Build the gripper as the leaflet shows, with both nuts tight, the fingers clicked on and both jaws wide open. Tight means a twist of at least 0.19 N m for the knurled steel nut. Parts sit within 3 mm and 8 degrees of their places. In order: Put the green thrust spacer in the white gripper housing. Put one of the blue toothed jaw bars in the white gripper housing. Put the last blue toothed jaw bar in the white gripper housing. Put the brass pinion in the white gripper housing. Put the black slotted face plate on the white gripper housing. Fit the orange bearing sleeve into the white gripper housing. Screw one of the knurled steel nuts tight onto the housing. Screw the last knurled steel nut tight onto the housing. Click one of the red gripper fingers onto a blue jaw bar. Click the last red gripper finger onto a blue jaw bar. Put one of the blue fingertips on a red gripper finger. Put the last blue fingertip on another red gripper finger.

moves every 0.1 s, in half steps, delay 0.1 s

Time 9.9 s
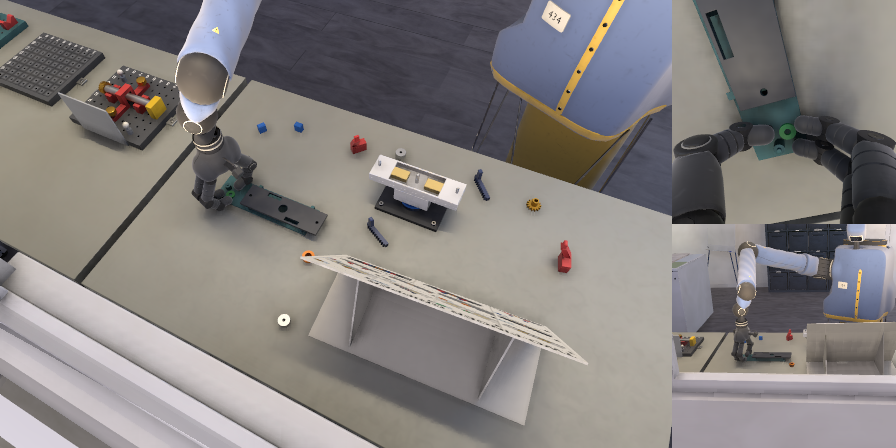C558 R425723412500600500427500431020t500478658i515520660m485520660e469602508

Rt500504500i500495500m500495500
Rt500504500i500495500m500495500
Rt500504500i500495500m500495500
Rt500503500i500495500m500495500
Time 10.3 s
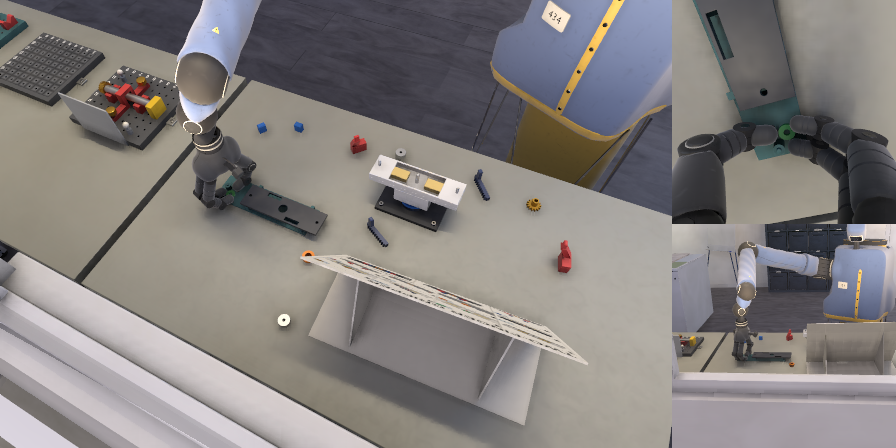C558 R425723412500600500427500431010t500482658i515514660m485514660e469602508

Rt500499500i500495500m500500501
Ri500495500m500501500
Ri500495500
Rt500502500i500500499m500499500
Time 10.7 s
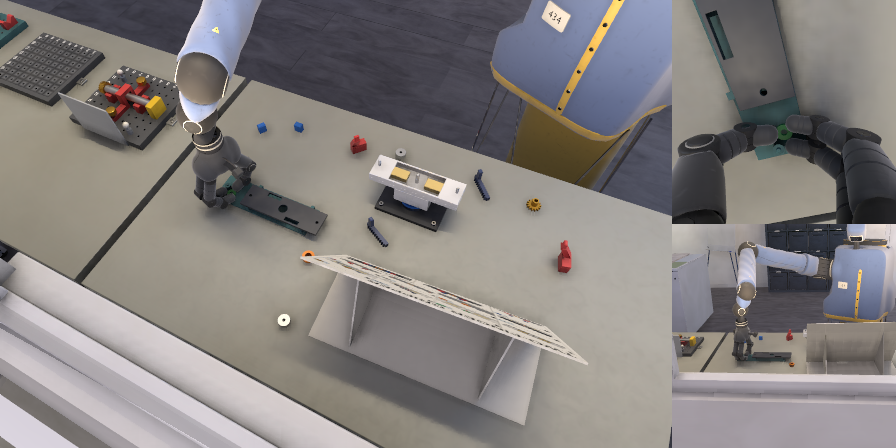C558 R425723412500600500427500431008t500481658i515510660m485514660e469602508

Rt500504499i500499499m500497499
hold
hold
R506476499
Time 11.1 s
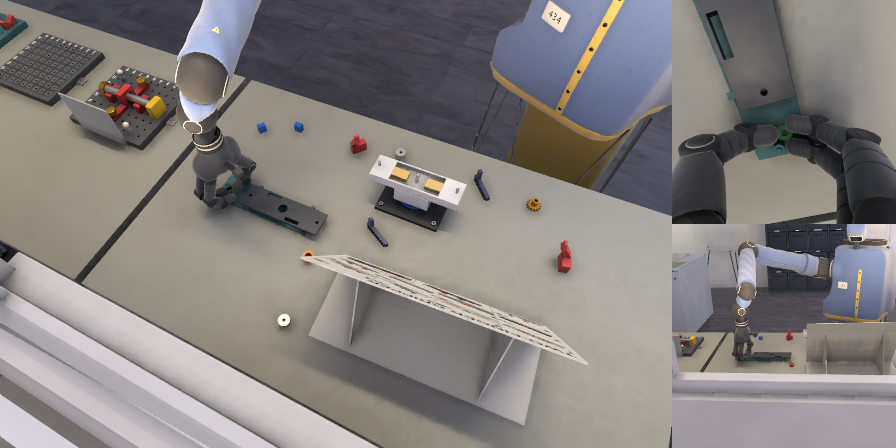C558 R425723412500600500427500431008t500482658i515511660m485514660e469602508

R514452498500496500500
R542426495500480500500t500502499
R575416491500464500500e519444510
R597422488500454502500e523440509
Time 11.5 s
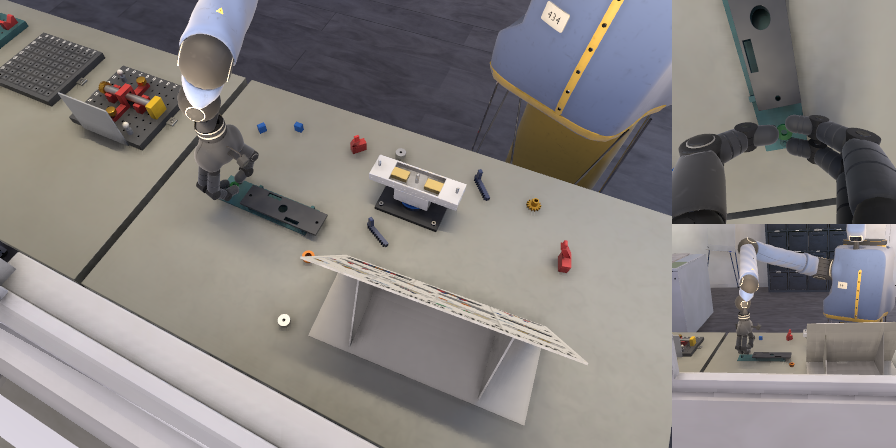C558 R431712411500600499435500424008t500482659i515511660m485514660e470597510

R609438489502446500500e521448508
R616452490502442498500t500503498e521454504
R617460488502440498500m500496498
R619464488502438498500
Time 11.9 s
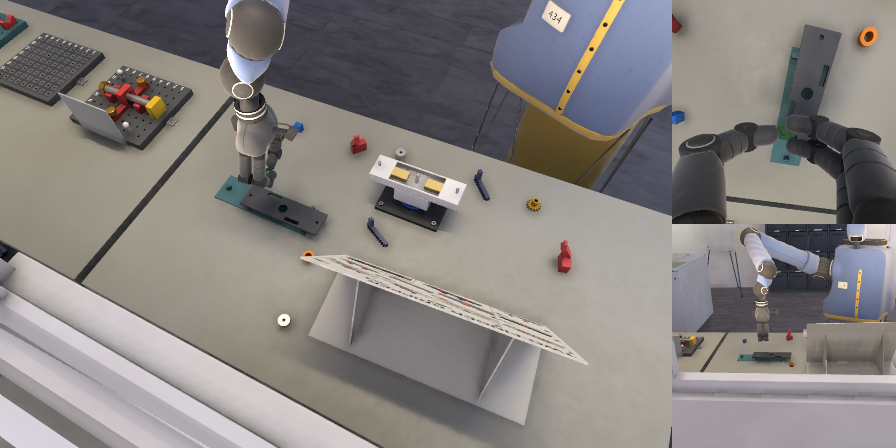C558 R458699408499600500476499403008t500482659i515511660m485514660e477581514

R621468487502438498500e521464491
R623472487502438498500e523464487
R625476487502438498500e522466483
R625480487502438498500e520470479
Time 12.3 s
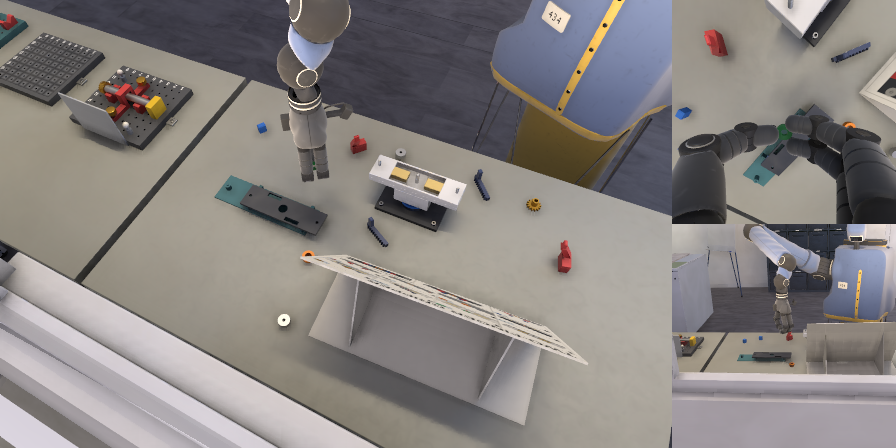C558 R480693406499600500517500402008t500482658i515511660m485514660e481574513

R625484487500438498500e521474473
R625490487500436498500e522476469
R623494485502436498500e524478463
R615498488502442498500e521484459
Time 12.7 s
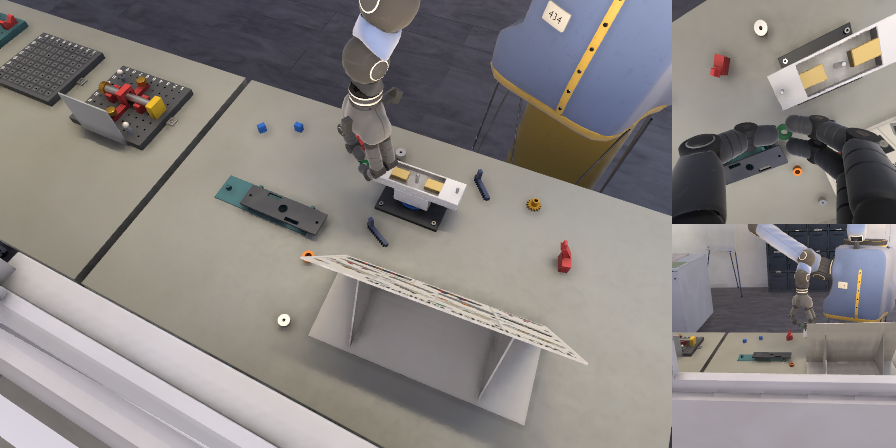C558 R511691403499600500566500425008t500482658i515511660m485514660e488565505

R605504489500448498500e517490460
R584512492500458498500e512496464
R562516493500470498500
R538518495500482498500
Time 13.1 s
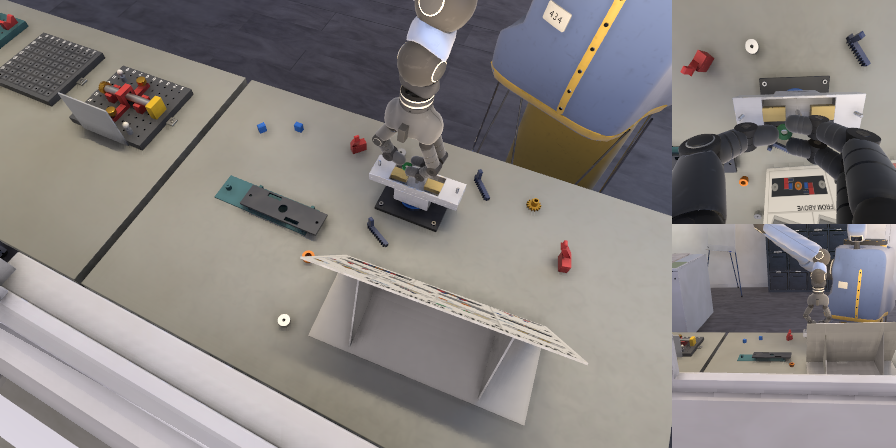C558 R529693401499600500586500449008t500482658i515511660m485514660e492562497

R522518497500490498500
R510514501t500502499i500499500m500497498
R504506500
hold
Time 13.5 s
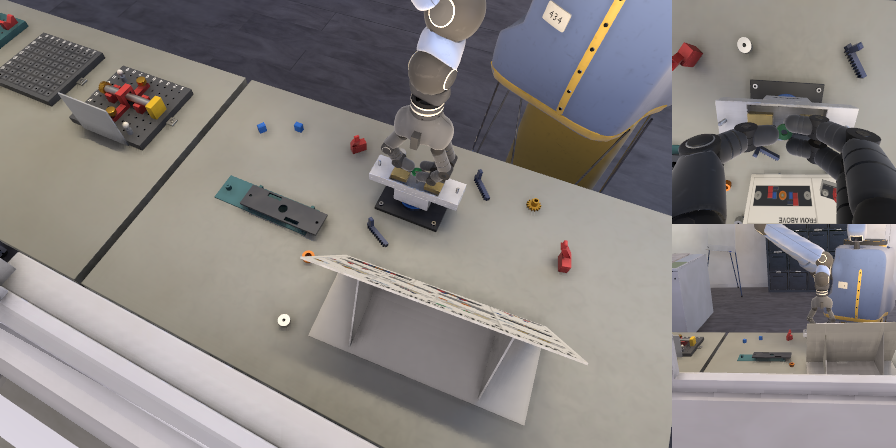C558 R531696401500600500588500453008t500482659i515511660m485514660e492564495

hold
hold
hold
hold
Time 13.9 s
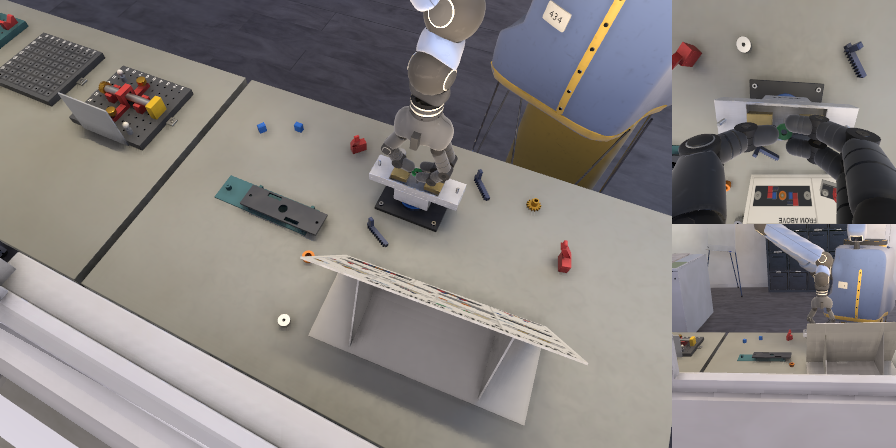C558 R531696401500600500588500453008t500482659i515511660m485513660e492564495

R506498499502500502500
R506500499506500503500
R508500499506500503500
R508500499504500503500
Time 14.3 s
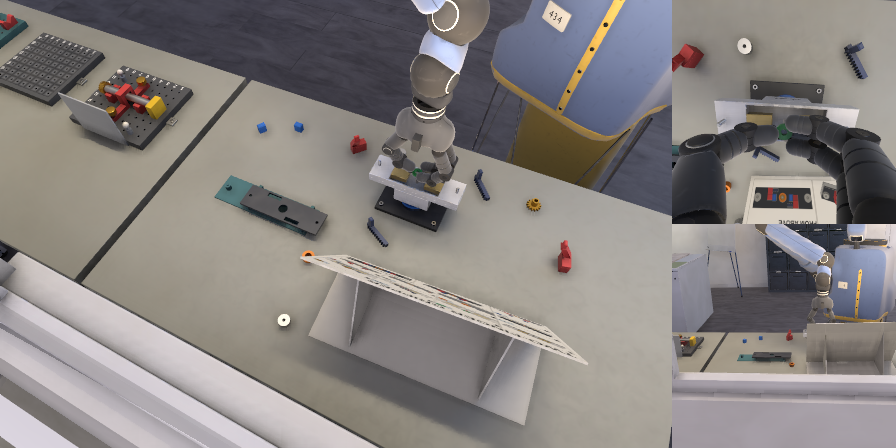C558 R532697401499600503588502453008t500482659i515511660m485513660e493564491

R504500502504500502500
hold
hold
hold
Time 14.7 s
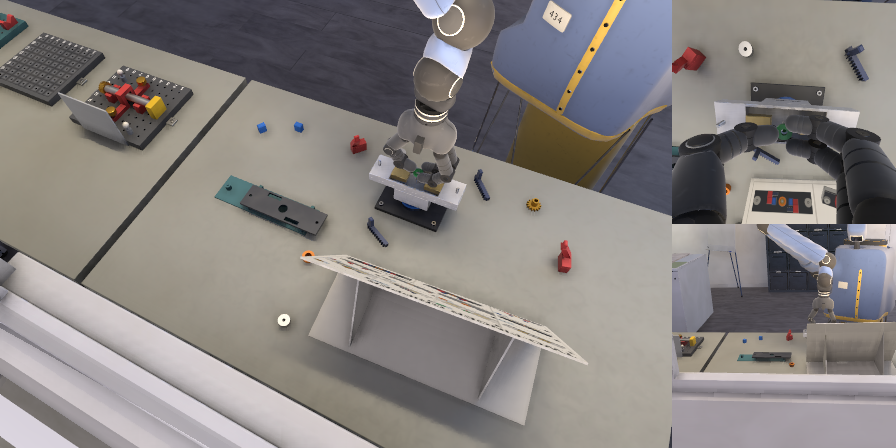C558 R532697401498600504588504453008t500482659i515511660m485513660e494563490

hold
R504498500502500502500
R504500500
R504504498502500502500
R502510500
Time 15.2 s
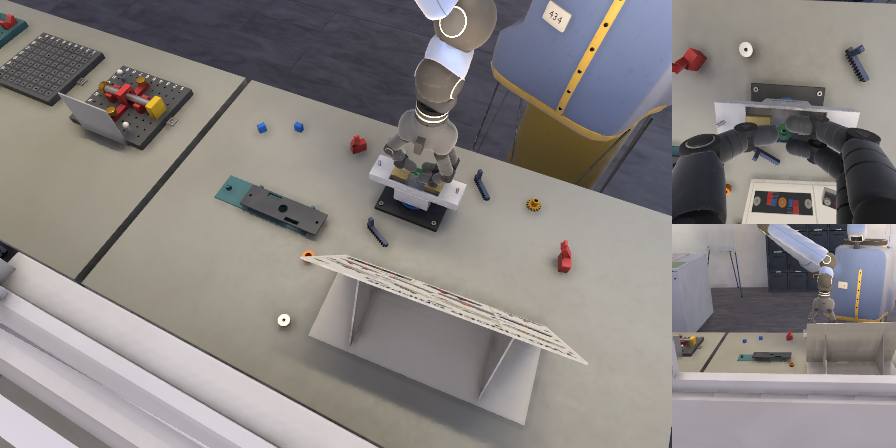C558 R532697401498600506588505453008t500482659i515511660m485513660e495563488

R502512500
R502512500
R504512500
R504512500
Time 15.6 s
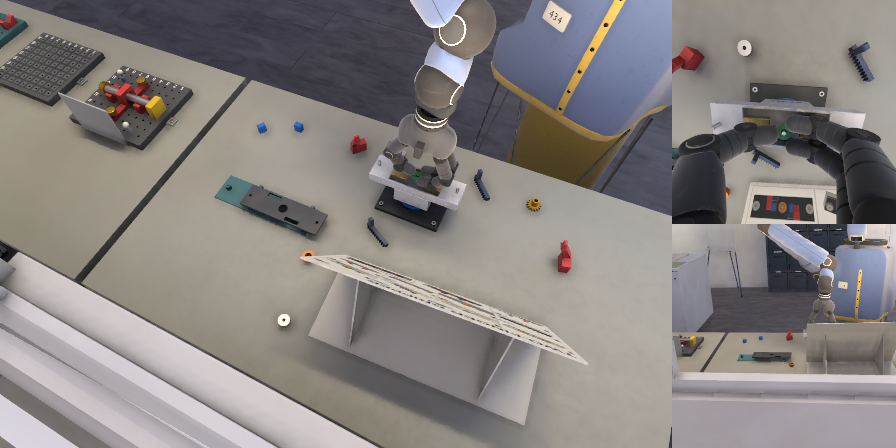C558 R532700401497600506588505453008t500482659i515511660m485513660e494565487

R502506500
hold
hold
hold
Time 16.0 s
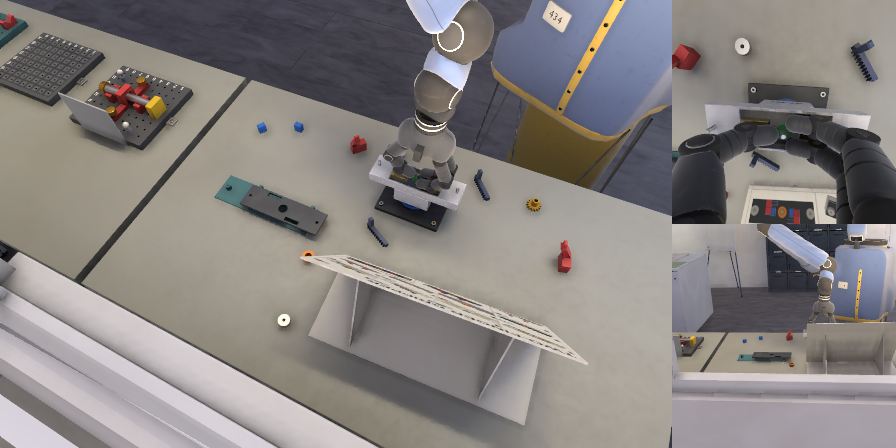C558 R532702401497600506588505453008t500482659i515511660m485513659e494566486

Rt500501500m500499500
Rt500500499i500499500m500499500
Rt500498500i500502500m500502500
Rt500497500i500503500m500503500
Rt500496500i500505500m500505500
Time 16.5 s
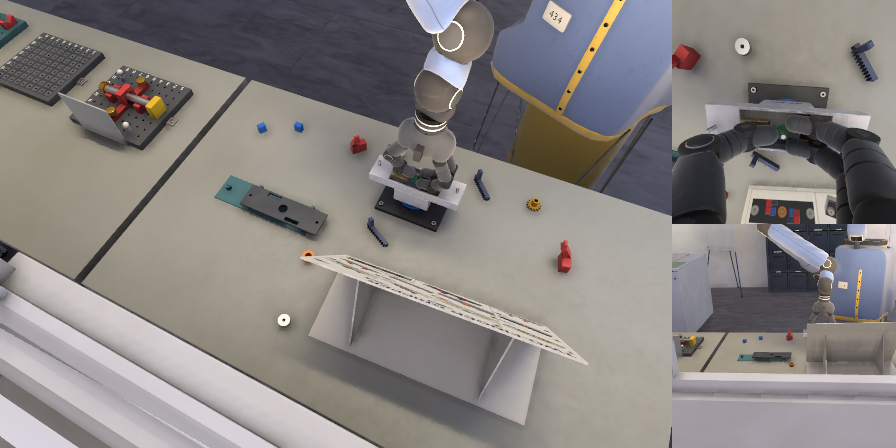C558 R532702401497600506588505453008t500481658i515511661m485513660e494566486

Rt500496500i500508500m500506500
Rm500506501
Rt500501500m500506501
Ri500503500
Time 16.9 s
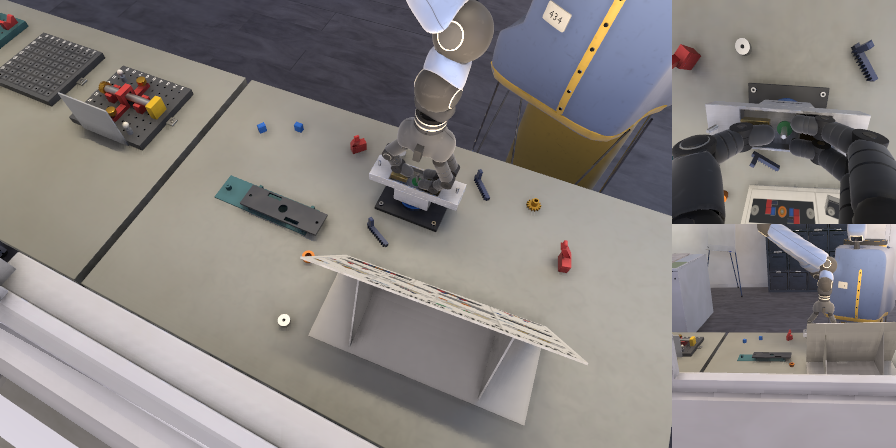C558 R532702401497600506588505453019t500477658i515518660m485518659e493566486

Ri500503500m500505502
hold
hold
Ri500502501m500505503
hold
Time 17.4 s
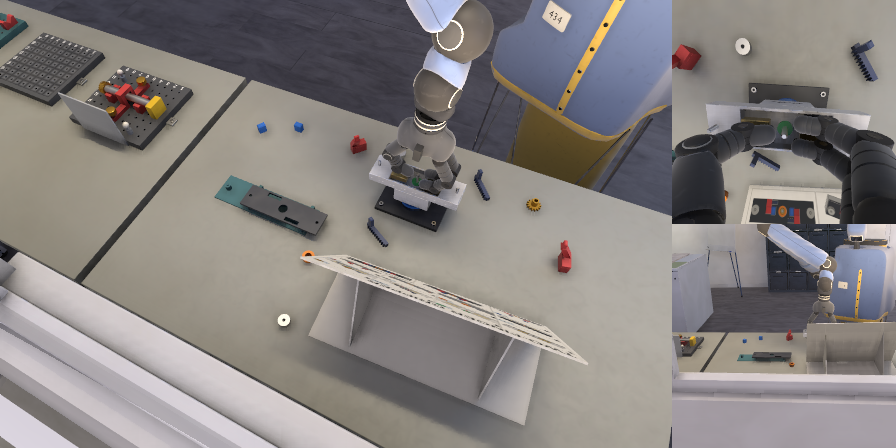C558 R532702401498600506588505453019t500479658i515520660m485520659e493566486

R504494500i500500501e504496502
R504484500i500499500e507490505
R504468502i500499500e507484511
R502452502m500498499e508478517
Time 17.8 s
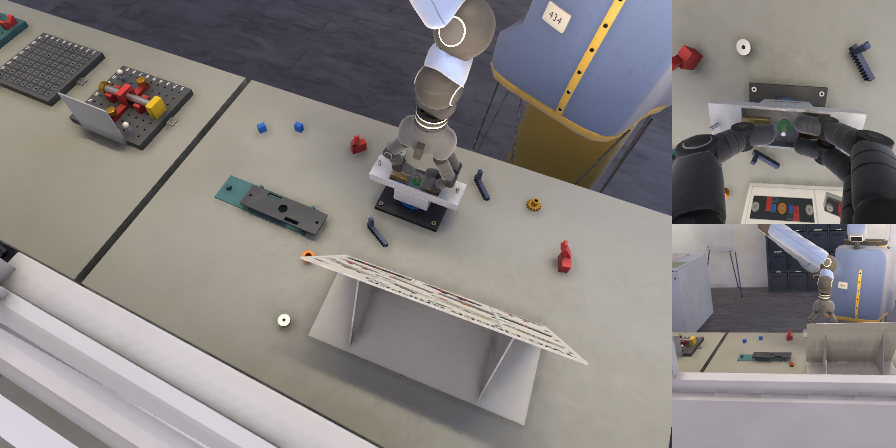C558 R532698401497600506588505453021t500479658i515520660m485524662e495563488

R502448500m500497499e510476519
R504456500m500497499
R504468500m500498499
R502480500
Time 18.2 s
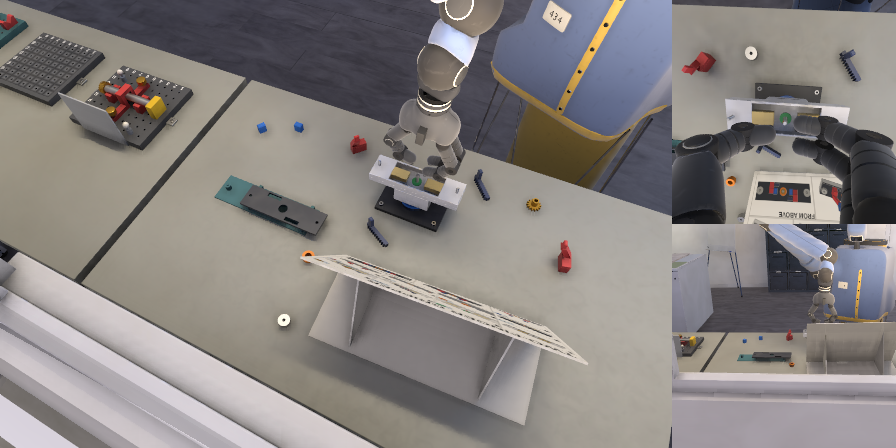C558 R532689401497600506588505453020t500479658i515520660m485521660e497558491

hold
hold
R504498500
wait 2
Rt500497503i500503503m500502503
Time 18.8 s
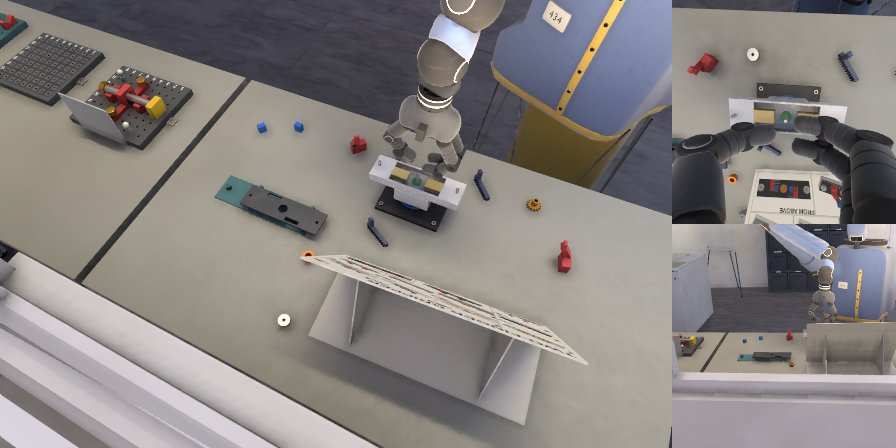C558 R532688401497600506588505453019t500479659i515520660m485521660e498558492

Rt500483514i500517513m500517513
Rt500459521i500543520m500542520
Rt500442515i500557515m500557515
Rt500449504i500550504m500550504
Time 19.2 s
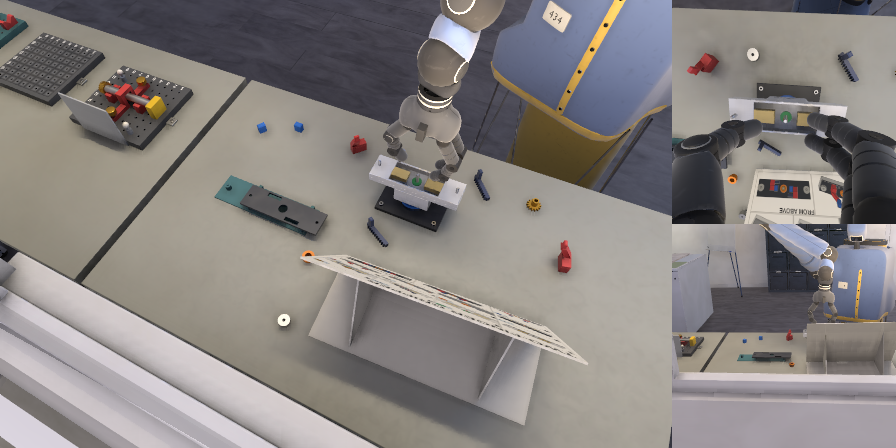C558 R532688401497600506588505453099t500439680i515561681m485560681e498558492

Rt500470497
Rt500487496i500513497m500513497
hold
Rt500498499
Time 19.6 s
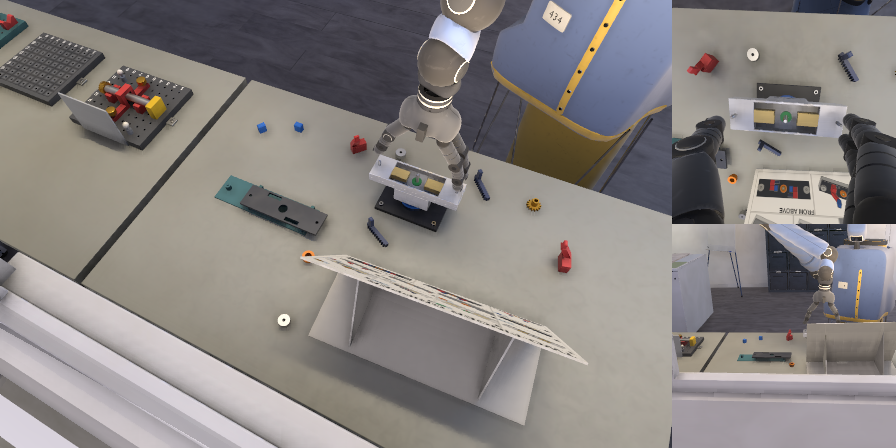C558 R532688401497600506588505453152t500409677i515589679m485589678e498558492

R498492496500506500500t500508500i500492500m500491500
R489480491498516500500t500513500i500488500m500488500
R470482482496534500500t500512500i500489500m500489500
R448496468496556500500t500509499i500490499m500490499e482522500
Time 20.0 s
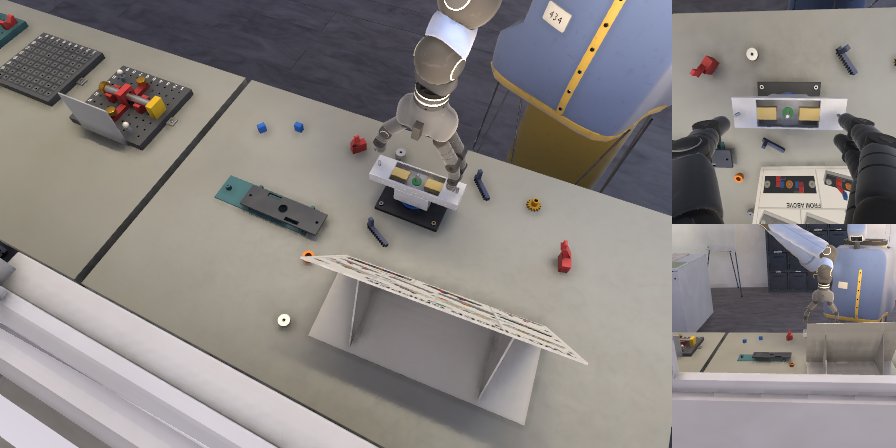C558 R529685399498600505581504441136t500420677i515579679m485578678e497559493

R433516460494570501500t500506500i500490500m500489500e475536491
R430528458494576503500t500506500i500490500m500489500e466548488
R433540462494574503500t500506500i500489500m500488500e464558486
R439548465494566501500t500507500i500489500m500489500e464560486
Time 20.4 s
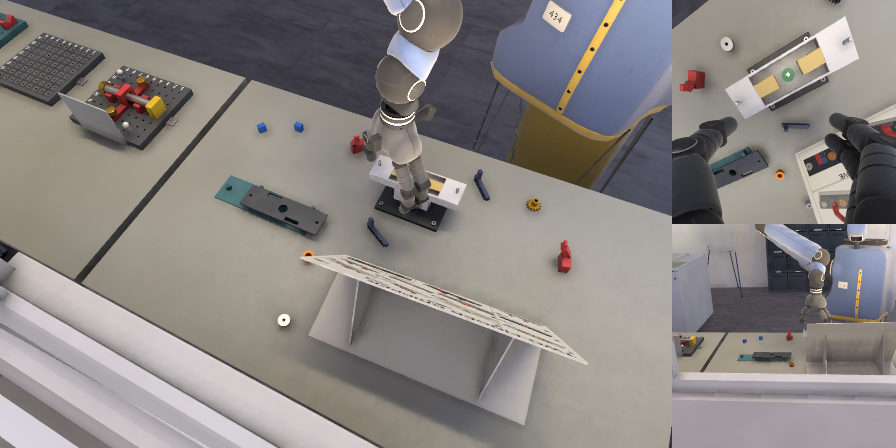C558 R513692390500600503538502408115t500428677i515566679m485565678e491568490

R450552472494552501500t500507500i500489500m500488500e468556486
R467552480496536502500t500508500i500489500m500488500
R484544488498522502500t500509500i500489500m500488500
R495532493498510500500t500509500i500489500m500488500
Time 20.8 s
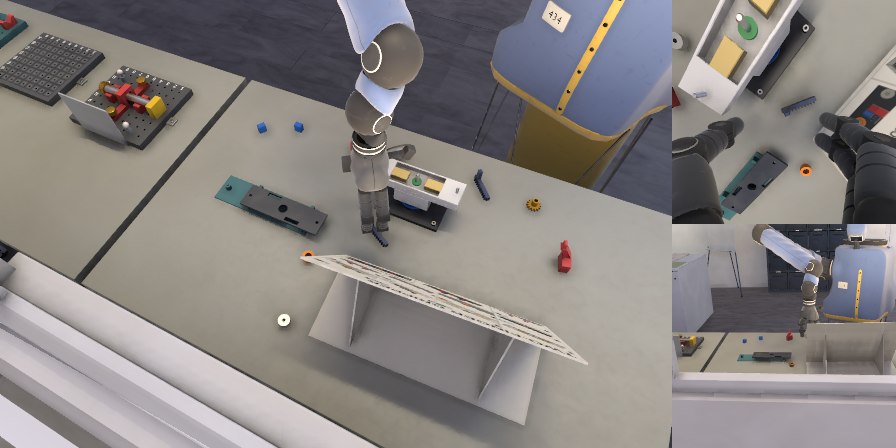C558 R505703386500600501508501400091t500438677i515553678m485550678e485578487

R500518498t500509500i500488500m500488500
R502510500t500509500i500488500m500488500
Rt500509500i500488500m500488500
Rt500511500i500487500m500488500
